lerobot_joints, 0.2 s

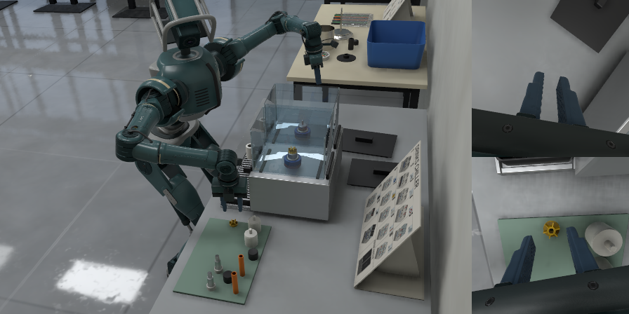R joints 103 70 -112 98 -77 79 -89, 430 -363 82, -7 15 -99, 91 42 0, 41. L joints 123 66 -106 109 -80 95 -109, 432 328 243, 13 4 -99, 49 -87 3, 18. Torso joints 265. Base. Camera 1195 -1468 1158, -46 70 -55, 85 51 -7
{"right_j1.pos": 103.1, "right_j2.pos": 69.5, "right_j3.pos": -112.4, "right_j4.pos": 98.2, "right_j5.pos": -77.2, "right_j6.pos": 79.2, "right_j7.pos": -88.9, "right_grip.pos": 37, "left_j1.pos": 123.2, "left_j2.pos": 66.1, "left_j3.pos": -106.0, "left_j4.pos": 108.8, "left_j5.pos": -79.7, "left_j6.pos": 95.2, "left_j7.pos": -108.9, "left_grip.pos": 16, "t1.pos": 265.3, "forward.pos": 0.0, "left.pos": 0.0, "turn_left.pos": 0.0}

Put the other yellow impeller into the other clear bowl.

{"right_j1.pos": 101.3, "right_j2.pos": 69.4, "right_j3.pos": -112.9, "right_j4.pos": 98.1, "right_j5.pos": -78.0, "right_j6.pos": 77.1, "right_j7.pos": -89.0, "right_grip.pos": 37, "left_j1.pos": 123.2, "left_j2.pos": 66.1, "left_j3.pos": -106.0, "left_j4.pos": 108.8, "left_j5.pos": -79.7, "left_j6.pos": 95.2, "left_j7.pos": -108.8, "left_grip.pos": 16, "t1.pos": 265.2, "forward.pos": -0.1, "left.pos": 0.2, "turn_left.pos": 0.0}
